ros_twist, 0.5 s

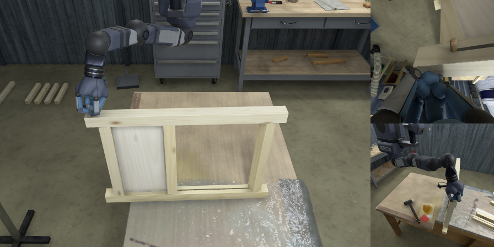R 631 -248 440, 43 -16 -89, 75 61 26, 0, tips 0 3 70, -12 3 65, 11 -20 104, 16 -2 90. Base. Camera 1403 132 1100, -76 -6 -64, -8 100 -1

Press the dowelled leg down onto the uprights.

twist: {linear: {x: -0.001, y: 0.001, z: 0.003}, angular: {x: 0.00, y: 0.01, z: 0.01}}
gripper: {position: 0.000}
thumb: {thumb_x: 0.000, thumb_y: -0.001, thumb_z: 0.000}
index: {index_x: 0.000, index_y: -0.002, index_z: 0.000}
middle: {middle_x: 0.002, middle_y: 0.005, middle_z: -0.004}
ring: {ring_x: 0.006, ring_y: 0.000, ring_z: -0.004}
cmd_vel: {linear: {x: 0.000, y: 0.000}, angular: {z: 0.000}}
